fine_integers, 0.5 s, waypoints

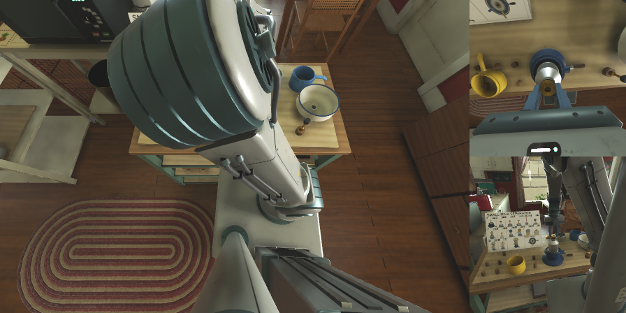R 395 130 202, 0 0 -100, 4 -100 0, 30. Base. Head 3 69. Camera -21 154 677, 36 2 -93, 5 -100 0
39502,13007,20208,-31361,-660,71,2953,0,0,0,528,12011

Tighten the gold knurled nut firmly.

39524,12927,20200,-31353,1612,140,3947,-4,1,1,527,12010
